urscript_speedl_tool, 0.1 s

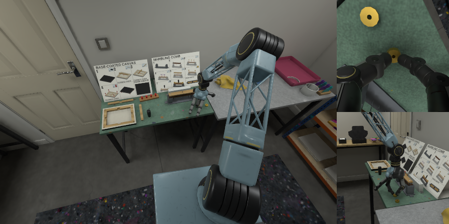R 250 920 782, 0 100 0, -43 0 -90, 9, tips 0 -14 177, 30 124 157, 0 18 179, -30 125 157. Camera 955, 0 80 60, 100 0 0

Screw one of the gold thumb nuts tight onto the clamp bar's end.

speedl(in_tool([0.000, 0.000, 0.000, 0.00, 0.00, 0.00]), a=5)
rq_move(255)
set_thumb([0.000, 0.038, -0.007])
set_index([0.000, -0.063, 0.053])
set_middle([0.000, -0.058, -0.010])
set_ring([0.000, -0.030, 0.030])
